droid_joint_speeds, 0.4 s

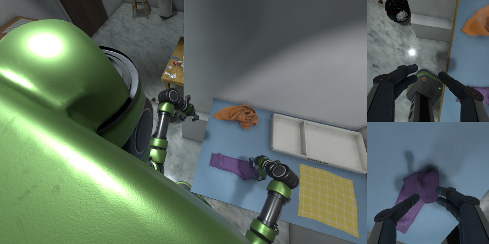R joints -10 -5 99 32 -70 124, 458 -103 81, 0 -1 -100, -48 -88 1, 32, tips 0 -25 145, 12 24 147, -12 24 146. L joints 33 -10 113 46 -96 91, 418 334 152, 17 0 -98, 48 -87 8, 40, tips 0 29 146, 12 -28 146, -12 -28 146. Torso joints 735. Base. Head 44 62. Camera 79 46 942, 34 33 -88, 70 -72 0

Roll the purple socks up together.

[0.56, -0.22, -0.07, 0.90, 0.00, -0.86, 0.73, 0.000, 0.000, 0.000, 0.000, 0.003, 0.000, 0.000, 0.000, 0.000, 0.00, 0.00, 0.00, 0.00, 0.00, 0.00, 0.69, 0.000, 0.000, 0.000, 0.000, 0.000, 0.000, 0.000, 0.000, 0.000, 0.000, 0.000, 0.000, 0.000, 0.00, 0.00]
